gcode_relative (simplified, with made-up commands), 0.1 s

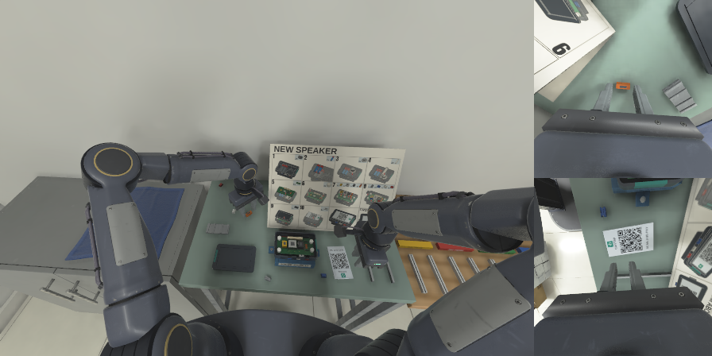R 324 -243 71, 0 0 -100, 100 3 0, 21. L 499 104 31, 0 0 -100, -68 74 0, 37. Base. Camera 52 5 695, 68 5 -73, 7 -100 0

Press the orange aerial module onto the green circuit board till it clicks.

T2 G91 G1 X0.3 Y-0.2 Z-2.3
